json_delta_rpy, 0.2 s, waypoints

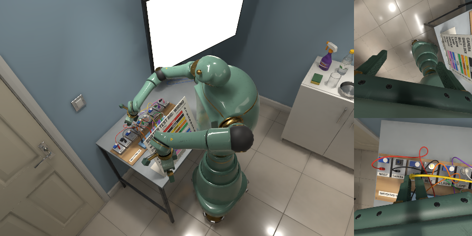R 548 -307 180, 35 -23 -91, -52 -85 1, 10. L 379 288 499, 0 0 -100, 0 -100 0, 110. Base. Camera 394 840 1487, -10 -63 -77, -96 27 -10

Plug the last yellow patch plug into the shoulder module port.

{"right": {"position": {"x": 8.3, "y": 3.7, "z": -52.9}, "rotation": {"roll": -2.4, "pitch": -4.0, "yaw": -2.4}, "grip": 0.00}, "left": {"position": {"x": -0.3, "y": -0.2, "z": 0.0}}}
